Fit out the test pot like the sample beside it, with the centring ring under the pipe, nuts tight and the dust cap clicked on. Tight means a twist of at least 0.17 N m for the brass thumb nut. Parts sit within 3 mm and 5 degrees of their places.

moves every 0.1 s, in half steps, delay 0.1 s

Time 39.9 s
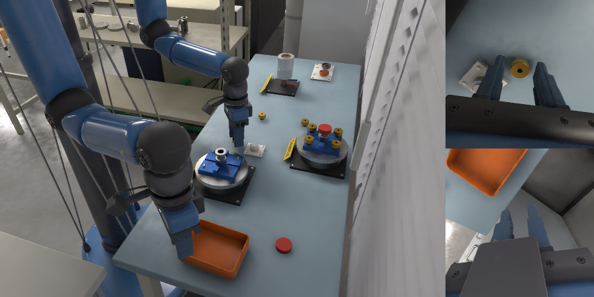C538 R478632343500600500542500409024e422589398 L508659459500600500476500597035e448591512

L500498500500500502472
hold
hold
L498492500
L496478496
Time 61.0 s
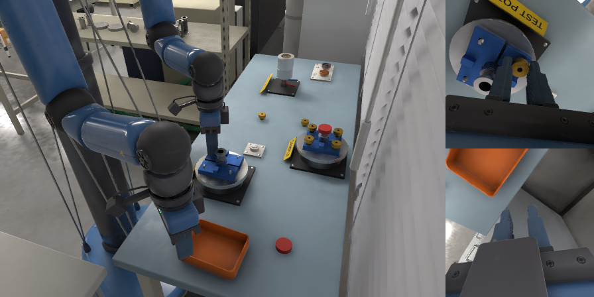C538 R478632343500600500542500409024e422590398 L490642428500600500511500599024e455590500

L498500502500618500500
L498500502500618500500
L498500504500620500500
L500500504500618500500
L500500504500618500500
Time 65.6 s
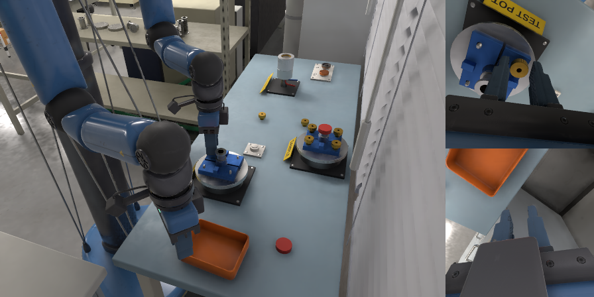C538 R478632343500600500542500409024e422590398 L490643429500600500497500600031e455590500

L500500500500382500500
L500500500498384500500
L500500500498382500500
L500498500500384502500
L500498500500384502500
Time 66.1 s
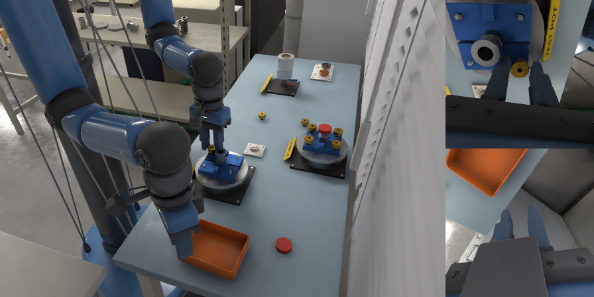C538 R478632343500600500542500409024e422590398 L490643429500600500409500541031e455590500

L500500500500390500469
L500500500500432500500
hold
L500500502500496500500
hold
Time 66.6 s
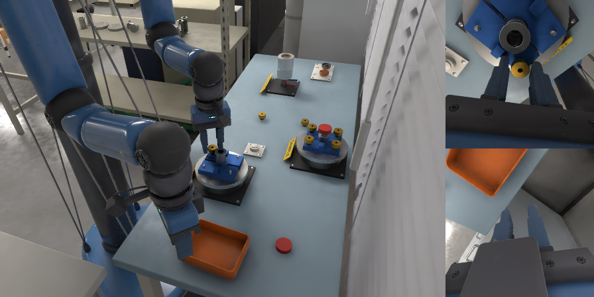C538 R478632343500600500542500409024e422590398 L490643429500600500402500479026e455590500

hold
L500500500500510500500
L500500500500550498500
L500500500500592498500
L500500500500610500500
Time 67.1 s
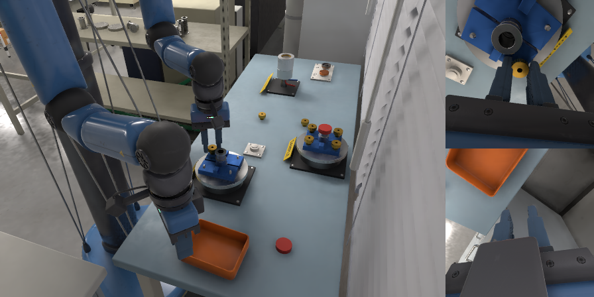C538 R478632343500600500542500409024e422590398 L490643428500600500400500505024e455590500

L500500502500614500500
L500500502500616498500
L500500502500614498500
L500500502500614500500
L500500502500616500500
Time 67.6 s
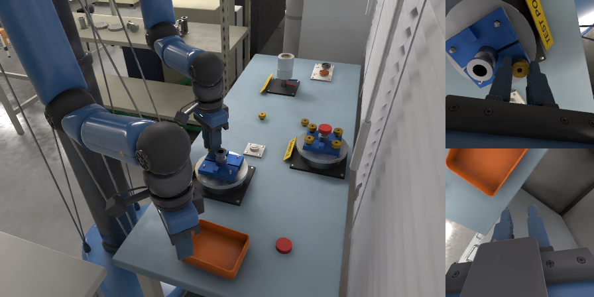C538 R478632343500600500542500409024e422590398 L490643428500600500457500590024e455590500

L500500502500616500500
L500500502500614500500
L500500502500614500500
L500500502500616500500
L500500502500616500500
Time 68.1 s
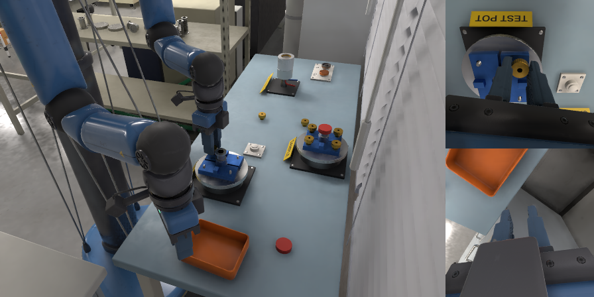C538 R478632343500600500542500409024e422590398 L490643428500600500561500579024e455590500

L500500502498614500500
L500500502498614500500
L500500502500614500500
L500500502500616500500
L500500502500616498500
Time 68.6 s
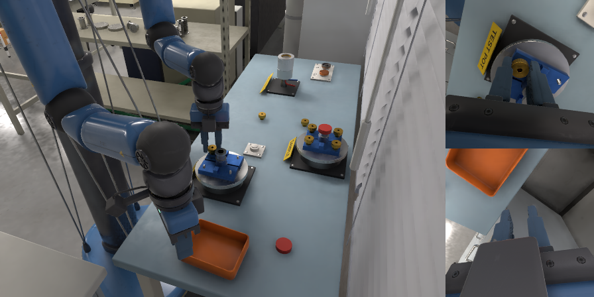C538 R478632343500600500542500409024e422590398 L490643428500600500598500483024e455590500

L500500502500614498500
L500500502500614498500
L500500502500616498500
L500500502500616498500
L500500502500614500500
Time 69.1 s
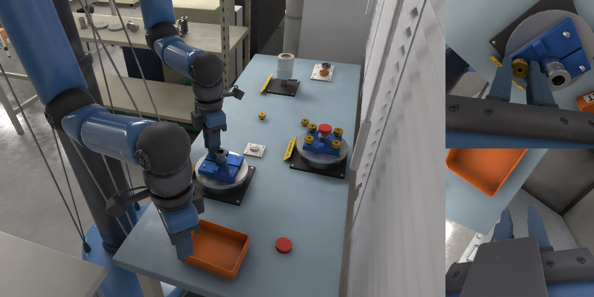C538 R478632343500600500542500409024e422590398 L490643428500600500530500404024e455590500

L500500502500616500500
L500500502500618500500
L500500502500610500500
L500500502500568500500
hold
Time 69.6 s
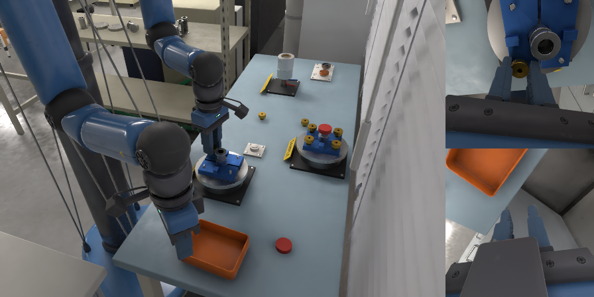C538 R478632343500600500542500409024e422590398 L490643428500600500435500424024e455590500

L500500502500506500500
hold
hold
L500500502500514500500
L500500502500522500500
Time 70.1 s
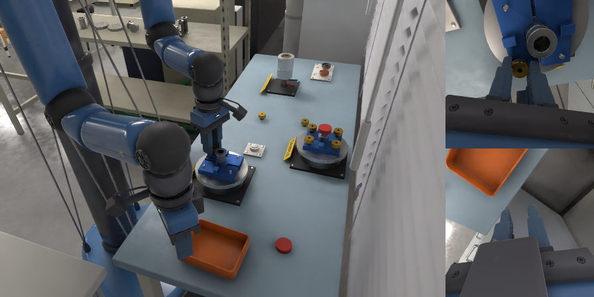C538 R478632343500600500542500409024e422590398 L490643428500600500430500428024e455590500

L500500500500516500500
L502500500
hold
hold
L502500500500502500510
L502500500500502498507
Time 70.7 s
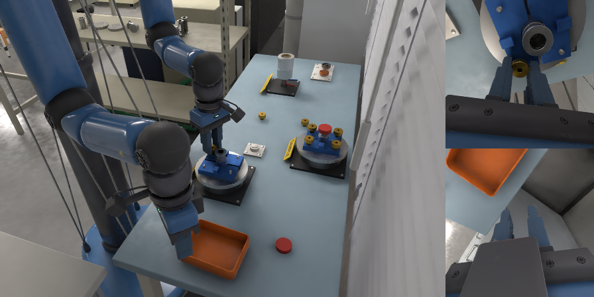C538 R478632343500600500542500409024e422590398 L490643429500600500424500435024e455590500

hold
L500500500500500500500
L500490500
L500472500
L513454509500482500511
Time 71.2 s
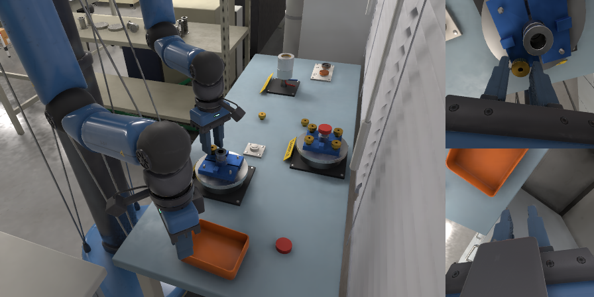C538 R478632343500600500542500409024e422590398 L490641429500600500424500436031e455590500

L535440526500452500500
L554448538500424500500
R500498502 L568470545500402500500
L573488550500388500500
L573500550500384500500
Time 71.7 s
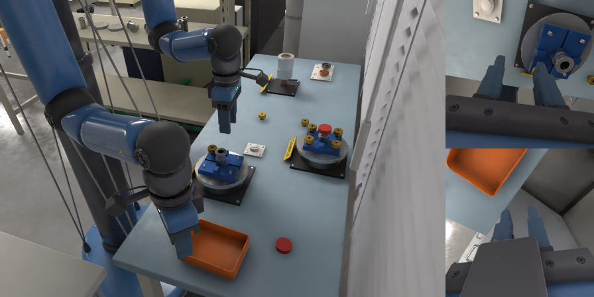C538 R478632344500600500542500409024e422590398 L503630437500600499478499402042e457590500

L571506550502384500500
L571510552502384500500
L573514550500386500500
L575518550500386500500
L573520550502384500500
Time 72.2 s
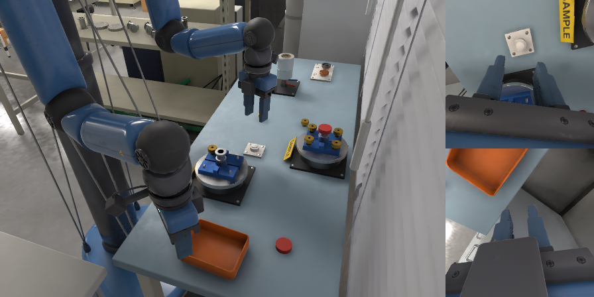C538 R478632344500600500542500409024e422590398 L524632451499600499578500437042e462590500

L573522550502384500500
L573524550500386498500
L573526550500386498500
L573526552500384500500
L575528552500384500500
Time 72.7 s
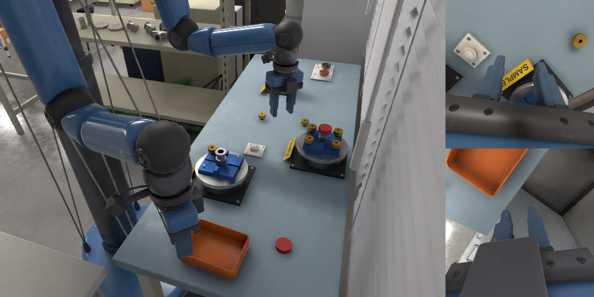C538 R478632344500600500542500409024e422590398 L544639465500600499591501541042e471588500

L575530552502392500500
L577532553502404500500
L566530545500428498500
L547524531500460498500
L526516517500484498500
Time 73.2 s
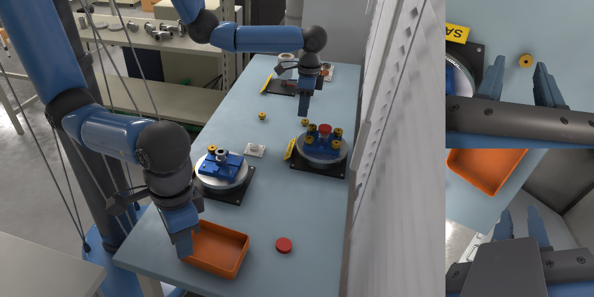C538 R478632344500600500542500409024e422590398 L563648479500600500528501596042e485583500

L509506507
hold
hold
hold
hold
L500520500
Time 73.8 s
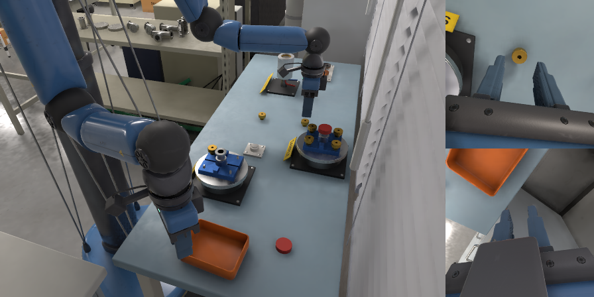C538 R478632344500600500542500409024e422590398 L566649480500600500525500597042e488582500

L498540498
L498546498
L498538500
L500522500
hold
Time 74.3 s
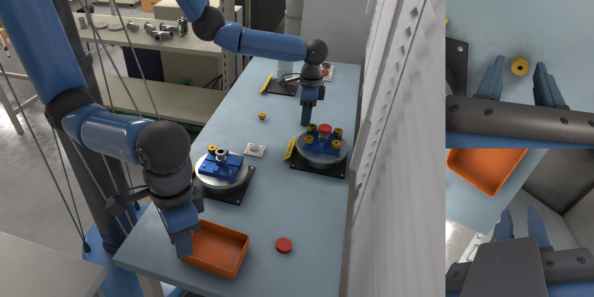C538 R478632344500600500542500409024e422590398 L565658480500600500525500597042e490581500

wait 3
L500500500500500500460
L500500500500500500460
L500498500500500500460
hold
L498500502500500500460
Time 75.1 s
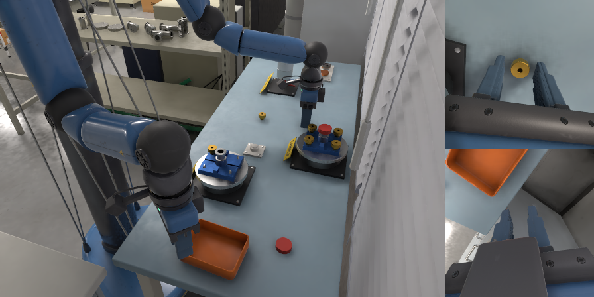C538 R478632344500600500542500409024e422590398 L566659480500600500525500597039e490581500

hold
L498498500
L496486496
L489474487500498500500
L468466464500488500500
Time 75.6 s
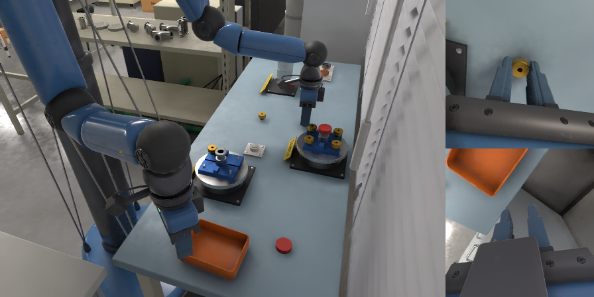C538 R478632344500600500542500409024e422590398 L565658480500600500525500597023e489582500

L446462440500472500500
L432460422500446500500
L425462415500422502500
L423464413500412502500
L423466411498410502500
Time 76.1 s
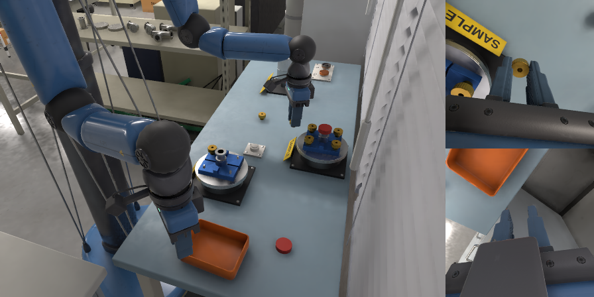C538 R478632344500600500542500409024e422590398 L550648463501600500486500599023e478586497

L421468411498410502500
L421468411500412502500
L421470411500412502500
L421472411498412500500
L421472409498412500500
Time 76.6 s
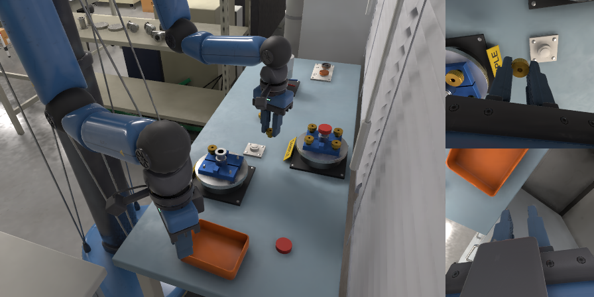C538 R478632344500600500542500409024e422590398 L529639439500600500416500555023e470587492

L421474409500412502500
L423476411500420502500
L429480416498438500500
L441490431498462500500
L459500453
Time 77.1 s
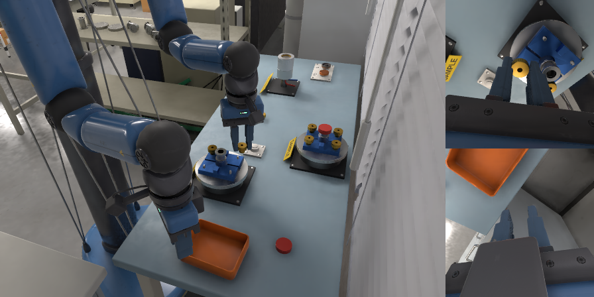C538 R478632344500600500542500409024e422590398 L508632415501600500401501484023e467585483

L478502476500500502500
L493500491
hold
hold
hold
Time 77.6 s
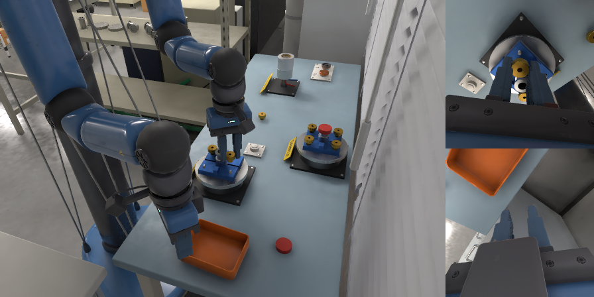C538 R478632344500600500542500409024e422590398 L502632408500600500402500478023e466584479

L498516502
L498532502
L500538502
L500536500
L500526500
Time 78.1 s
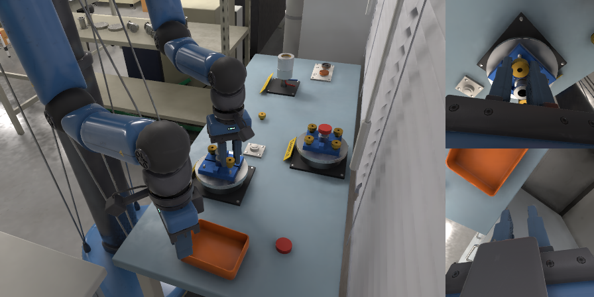C538 R478632343500600500542500409024e422590398 L501638408500600500402500478023e466585479

L500514500
L500506500
L500504502500508500500
L500504502500548500500
L500504502500592500500
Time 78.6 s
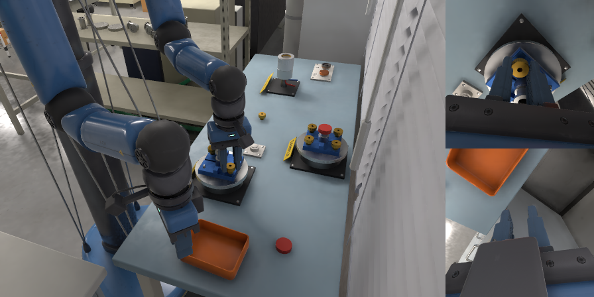C538 R478632344500600500542500409024e422590398 L502642408500600500402500481023e466585479

L500504502500614500500
L500504502500618500500
L498504502500618500500
L498504502500618500500
L498504502500620500500
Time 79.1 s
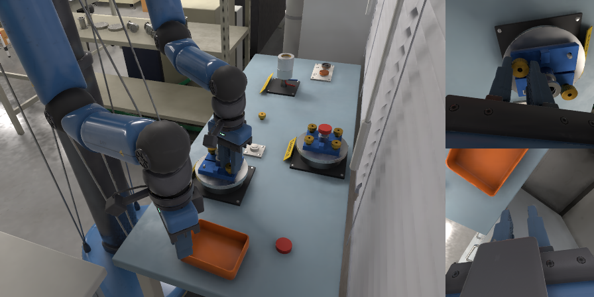C538 R478632344500600500542500409024e422590398 L502642408500600500431500572023e466585479

L498504502500620500500
L498504502500618500500
L498504502500618500500
L498504504500618500500
L498504504500618500500
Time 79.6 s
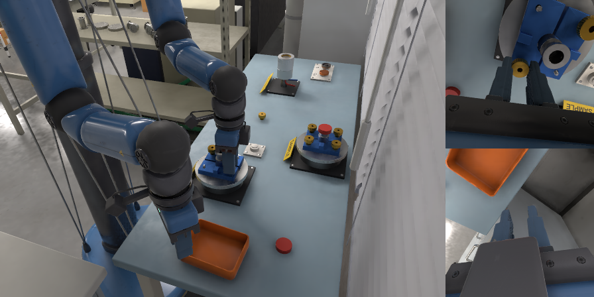C538 R478632344500600500542500409024e422590398 L502642408500600500534500594023e466584479

L498504504500618500500
L498504504500620500500
L498504504502620500500
L500502504502618498500
L500502504500618498500
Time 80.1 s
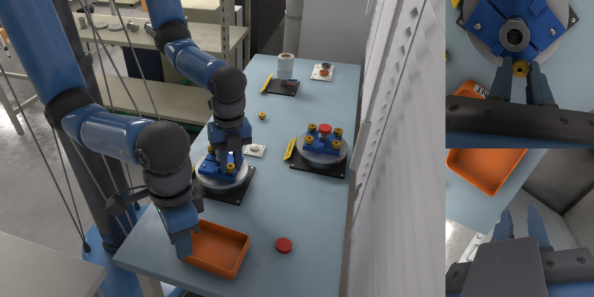C538 R478632343500600500542500409024e422590398 L502642408500600499599500510023e466585479

L500502504500618500500
L500502504500618498500
L500502504500618498500
L500502504500618498500
L502502504500618498500
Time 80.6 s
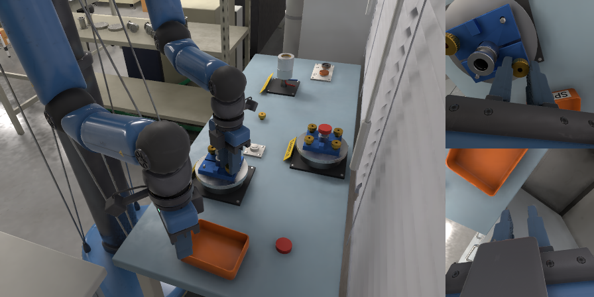C538 R478632343500600500542500409024e422590398 L501642408500600499554500416023e465585480

L502502504500620500500
L502502504500618500500
L502502502500618498500
L502502502500610498500
L500502502500568500500
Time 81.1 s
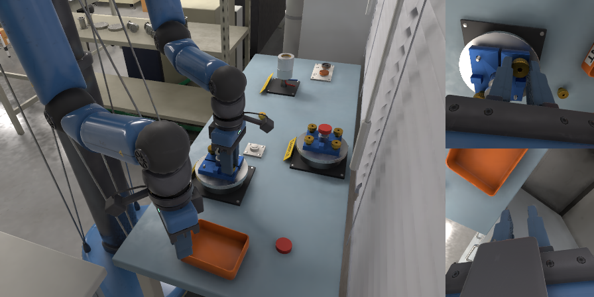C538 R478632343500600500542500409024e422590398 L501642408500600500448500415023e465585480

L500502502500526500500
hold
hold
L500502502502500500510
L500502502502500500508
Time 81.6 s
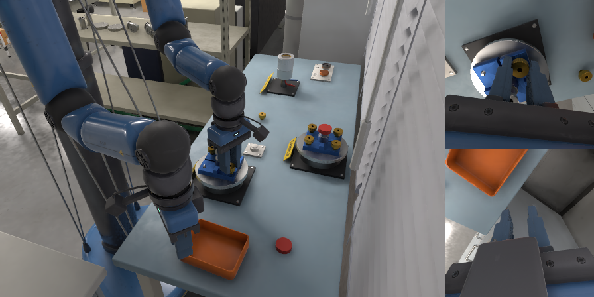C538 R478632344500600500542500409024e422590398 L501642408500600499424499435023e465585480

hold
hold
hold
hold
L500498500500492500500
